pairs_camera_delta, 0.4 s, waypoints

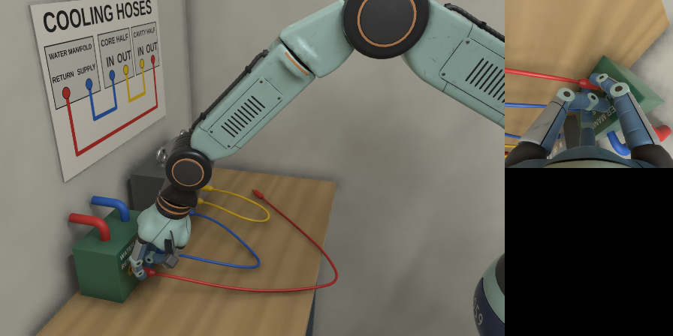R -195 186 809, -39 79 48, -89 -46 4, 18, tips 0 23 116, 13 2 150, -14 2 151. Base. Camera 565, 0 -91 -41

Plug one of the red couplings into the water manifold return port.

position x=-7 y=-2 z=-1 rotation rx=+0.0 ry=-0.1 rz=+0.1 grip=-15 thumb thumb_x=+0 thumb_y=+0 thumb_z=+0 index index_x=-11 index_y=+0 index_z=-4 middle middle_x=+12 middle_y=-2 middle_z=-5 | base forward=+0 left=+0 turn_left=+0.0
